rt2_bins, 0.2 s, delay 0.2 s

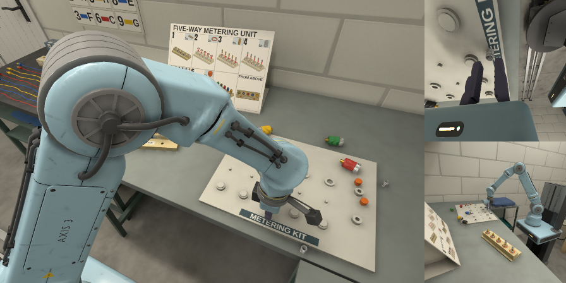R 427 -291 57, 1 -1 -100, -100 0 -1, 20. Base. Camera 118 -313 599, 63 33 -70, 42 -91 -5

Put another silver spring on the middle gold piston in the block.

0 128 128 118 128 129 128 186 128 128 128
